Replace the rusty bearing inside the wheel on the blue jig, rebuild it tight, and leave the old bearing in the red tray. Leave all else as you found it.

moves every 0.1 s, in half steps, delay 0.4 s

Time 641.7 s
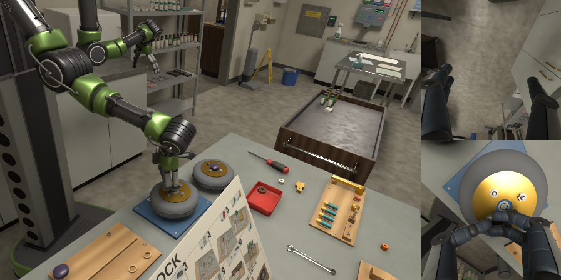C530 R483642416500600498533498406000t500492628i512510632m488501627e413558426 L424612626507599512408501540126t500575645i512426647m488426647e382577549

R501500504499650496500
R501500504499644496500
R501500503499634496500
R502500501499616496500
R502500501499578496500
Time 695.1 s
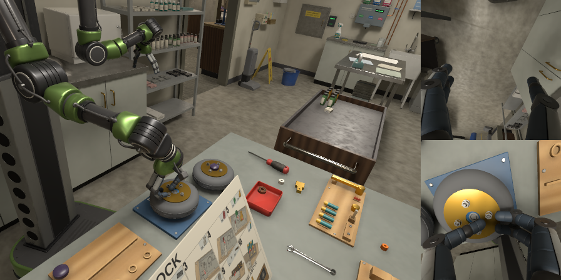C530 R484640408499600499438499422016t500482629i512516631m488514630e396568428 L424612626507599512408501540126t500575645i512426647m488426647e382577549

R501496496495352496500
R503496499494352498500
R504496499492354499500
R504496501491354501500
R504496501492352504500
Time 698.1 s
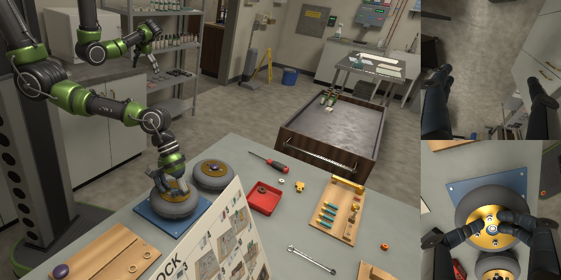C530 R487641408500600500423500563018t500482629i512517631m488517630e390572437 L424612626507599512408501540126t500575645i512426647m488426647e382577549

Rt500505500i500495500m500495500
Rt500505500i500495500m500495500
Ri500495500m500495500
Rt500499500i500499500m500495500
Rt500502499i500498499m500499500
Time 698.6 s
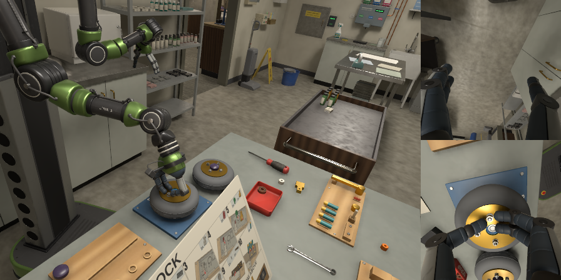C530 R487641408500600500423500563009t500486629i512513631m488513631e390572437 L424612626507599512408501540126t500575645i512426647m488426647e382577549

Rt500508495i500493496m500496497
Ri500494496
R498500499502516501500i500493496
R498502499502558501500m500498499
R499502497502600501500i500492496
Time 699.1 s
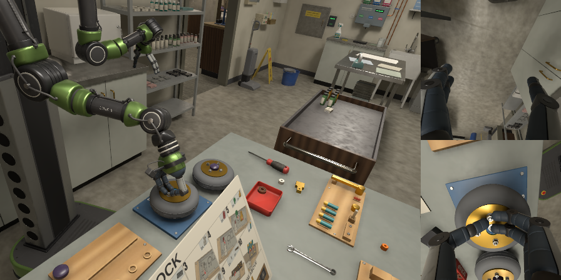C530 R487641408500600500423500563002t500489630i512510631m488506631e390572437 L424612626507599512408501540126t500575645i512426647m488426647e382577549

R501502496500630500500t500506496m500498499
R500502494498642499500t500507496i500491495
R500502494498648499500
R496500492499650497500
R496500492499650496500
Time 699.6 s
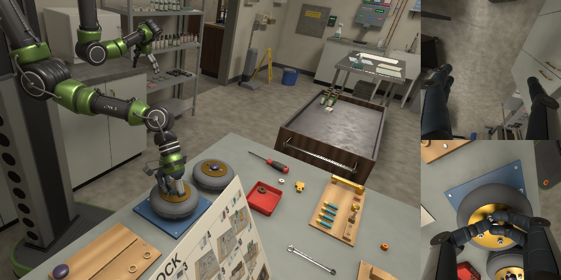C530 R487641408500600501442499581000t500492628i512510631m488503628e393570437 L424612626507599512408501540126t500575645i512426647m488426647e382577549

R494500492500650494500t500508495i500489494m500498498
R492500491502650492500
R490500493504650493500t500509494m500497498
R489500494508650494500t500510495i500488493
R487500496510650495500
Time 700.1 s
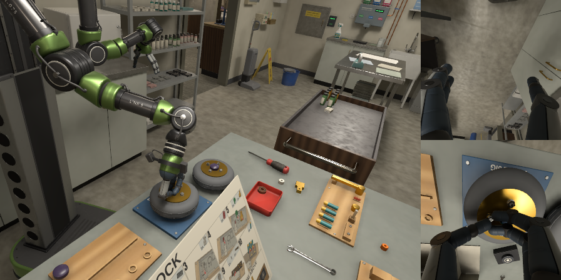C530 R488641407503600500543498590000t500492627i512510631m488503628e412560435 L424612626507599512408501540126t500575645i512426647m488426647e382577548

R488500498512650495500t500510494i500487492m500497499
R488502498511650497500
R489502501513650500500t500511493i500485491m500496498
R491502501511650504500
R492500504511650504500
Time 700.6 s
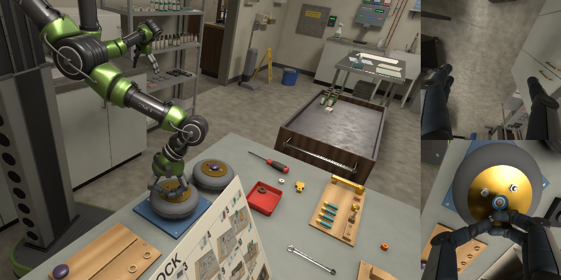C530 R487641406508600498600492503000t500493627i512510632m488501627e424549427 L424612626507599512408501540126t500575645i512426647m488426647e382577549

R494500504511650506500t500512492i500484490m500495497
R494500506509650505500
R496500507507650504500
R496500507506652502500
R498500506504652499500
